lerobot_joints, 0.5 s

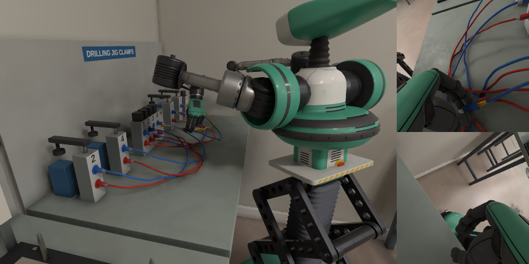R joints 111 11 -105 63 -70 109 -21, 526 -54 995, -6 30 -95, -40 -88 -26, 25, tips 15 27 124, 24 66 126, 7 67 125, -10 40 66, -21 39 60. L joints 119 51 -119 103 -73 106 37, 425 295 957, 21 17 -96, 95 -26 17, 8, tips 15 -34 125, 25 -57 126, 6 -57 125, -10 -42 56, -22 -41 51. Torso joints 247. Base. Camera -484 670 1310, 85 -40 -35, -43 -90 0
{"right_j1.pos": 111.0, "right_j2.pos": 10.6, "right_j3.pos": -105.4, "right_j4.pos": 62.6, "right_j5.pos": -70.0, "right_j6.pos": 109.2, "right_j7.pos": -20.6, "right_grip.pos": 26, "right_thumb_x.pos": 15.2, "right_thumb_y.pos": 27.0, "right_thumb_z.pos": 124.2, "right_index_x.pos": 23.7, "right_index_y.pos": 66.4, "right_index_z.pos": 125.7, "right_middle_x.pos": 6.6, "right_middle_y.pos": 66.7, "right_middle_z.pos": 125.1, "right_ring_x.pos": -10.0, "right_ring_y.pos": 40.1, "right_ring_z.pos": 65.9, "right_little_x.pos": -21.4, "right_little_y.pos": 38.6, "right_little_z.pos": 59.6, "left_j1.pos": 119.4, "left_j2.pos": 51.4, "left_j3.pos": -118.8, "left_j4.pos": 102.9, "left_j5.pos": -73.3, "left_j6.pos": 105.9, "left_j7.pos": 36.6, "left_grip.pos": 9, "left_thumb_x.pos": 15.1, "left_thumb_y.pos": -33.7, "left_thumb_z.pos": 124.7, "left_index_x.pos": 25.3, "left_index_y.pos": -57.0, "left_index_z.pos": 125.9, "left_middle_x.pos": 6.3, "left_middle_y.pos": -57.1, "left_middle_z.pos": 125.3, "left_ring_x.pos": -9.9, "left_ring_y.pos": -42.1, "left_ring_z.pos": 56.1, "left_little_x.pos": -21.7, "left_little_y.pos": -41.5, "left_little_z.pos": 51.3, "t1.pos": 246.8, "forward.pos": 0.0, "left.pos": 0.0, "turn_left.pos": 0.0}

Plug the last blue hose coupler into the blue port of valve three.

{"right_j1.pos": 111.0, "right_j2.pos": 10.5, "right_j3.pos": -105.4, "right_j4.pos": 62.5, "right_j5.pos": -70.0, "right_j6.pos": 109.3, "right_j7.pos": -20.7, "right_grip.pos": 26, "right_thumb_x.pos": 15.1, "right_thumb_y.pos": 27.1, "right_thumb_z.pos": 124.2, "right_index_x.pos": 24.2, "right_index_y.pos": 67.1, "right_index_z.pos": 125.2, "right_middle_x.pos": 6.6, "right_middle_y.pos": 66.6, "right_middle_z.pos": 125.0, "right_ring_x.pos": -10.4, "right_ring_y.pos": 40.1, "right_ring_z.pos": 65.7, "right_little_x.pos": -21.2, "right_little_y.pos": 38.6, "right_little_z.pos": 59.7, "left_j1.pos": 121.9, "left_j2.pos": 54.1, "left_j3.pos": -121.0, "left_j4.pos": 105.7, "left_j5.pos": -88.7, "left_j6.pos": 104.9, "left_j7.pos": 18.5, "left_grip.pos": 0, "left_thumb_x.pos": 18.4, "left_thumb_y.pos": -64.6, "left_thumb_z.pos": 111.6, "left_index_x.pos": 20.8, "left_index_y.pos": -40.6, "left_index_z.pos": 118.9, "left_middle_x.pos": 5.2, "left_middle_y.pos": -43.1, "left_middle_z.pos": 118.2, "left_ring_x.pos": -10.0, "left_ring_y.pos": -42.3, "left_ring_z.pos": 55.8, "left_little_x.pos": -21.0, "left_little_y.pos": -40.6, "left_little_z.pos": 51.9, "t1.pos": 247.0, "forward.pos": 0.1, "left.pos": 0.0, "turn_left.pos": 0.0}
